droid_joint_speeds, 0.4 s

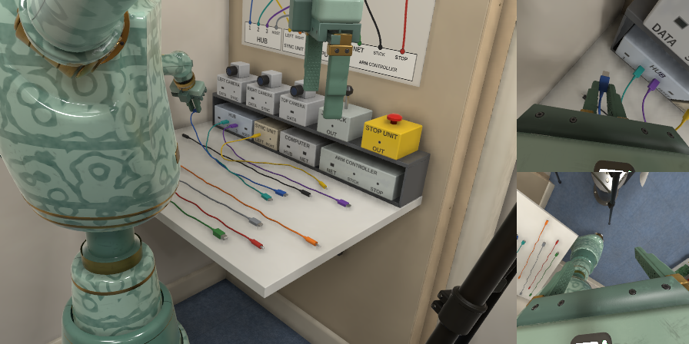R joints 141 64 -118 122 153 -115 92, 349 -297 452, 0 0 -100, 0 -100 0, 110. L joints -36 35 48 92 52 -69 54, 165 728 105, 22 49 -85, 91 -42 -1, 16. Torso joints 439. Base. Camera 205 -860 611, 11 90 -43, 99 -10 4

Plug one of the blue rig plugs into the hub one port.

[0.00, 0.00, 0.00, 0.00, 0.00, 0.00, 0.00, 0.00, 0.01, 0.33, -0.18, -0.57, 0.61, 0.52, -1.16, 1.00, 0.000, 0.000, 0.000, 0.000]
